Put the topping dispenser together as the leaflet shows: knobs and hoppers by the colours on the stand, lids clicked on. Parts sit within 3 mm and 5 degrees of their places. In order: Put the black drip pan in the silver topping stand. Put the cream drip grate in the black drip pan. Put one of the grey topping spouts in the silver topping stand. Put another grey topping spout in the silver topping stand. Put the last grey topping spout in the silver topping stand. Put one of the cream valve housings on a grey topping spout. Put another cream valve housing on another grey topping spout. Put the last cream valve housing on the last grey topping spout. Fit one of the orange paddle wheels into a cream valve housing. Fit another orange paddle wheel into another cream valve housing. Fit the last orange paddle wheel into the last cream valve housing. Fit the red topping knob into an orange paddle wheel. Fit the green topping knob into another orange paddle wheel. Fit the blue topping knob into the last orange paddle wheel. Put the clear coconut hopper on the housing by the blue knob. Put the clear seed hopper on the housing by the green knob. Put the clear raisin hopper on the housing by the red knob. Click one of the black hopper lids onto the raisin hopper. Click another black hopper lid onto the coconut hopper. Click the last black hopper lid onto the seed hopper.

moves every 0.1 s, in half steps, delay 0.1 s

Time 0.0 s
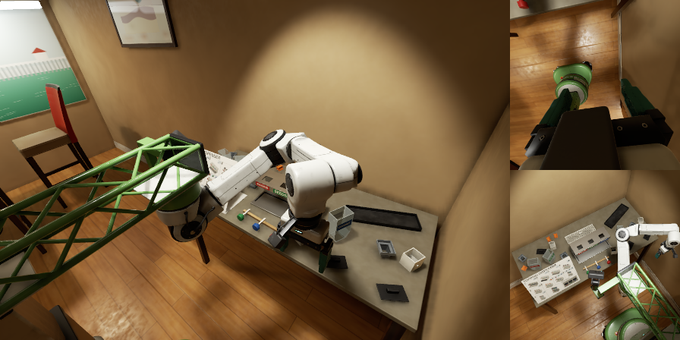C534 R521624337500600500580500440094e512588416

hold
R500496500
R500490500e500490500
R500478500e500478500
R500468500e500466500
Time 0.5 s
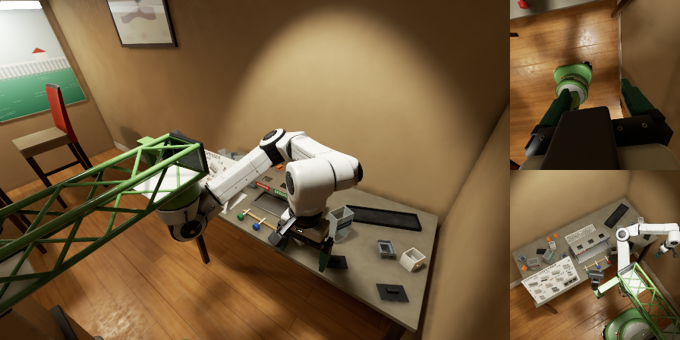C534 R521621337500600500580500440094e512586416

R500458500e500460500
R498450499e499454498
R498448499e499454498
R500454500e500456500
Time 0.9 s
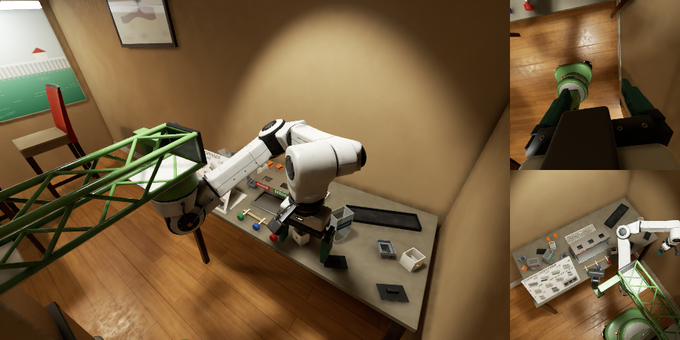C534 R521611337500600500580500440094e512577416

R500454500e500456500
R500458500e500458500
R500458500e500458500
R500458500e500458500
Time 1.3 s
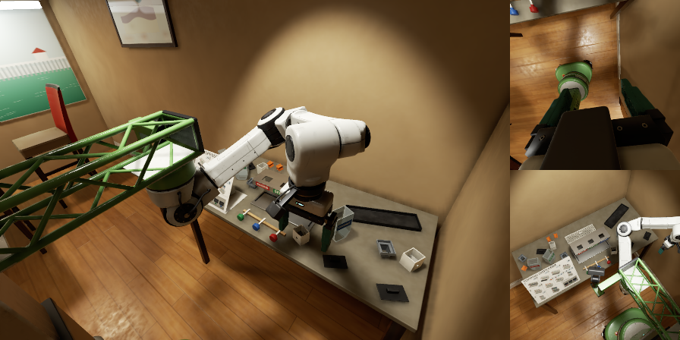C534 R521602337500600500580500440094e512568416

R500458500e500458500
R500458500e500458500
R501460498e500458500
R499458498e500458500
